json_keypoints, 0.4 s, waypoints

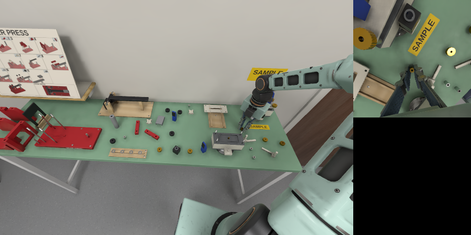R 529 -42 23, 0 0 -100, -50 -87 0, 12. Base. Camera -6 157 654, 61 18 -77, 29 -96 0
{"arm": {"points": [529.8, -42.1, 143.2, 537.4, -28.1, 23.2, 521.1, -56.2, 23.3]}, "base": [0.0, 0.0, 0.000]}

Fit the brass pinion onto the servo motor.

{"arm": {"points": [511.3, -30.5, 254.5, 516.0, -19.0, 134.4, 505.3, -43.2, 134.6]}}
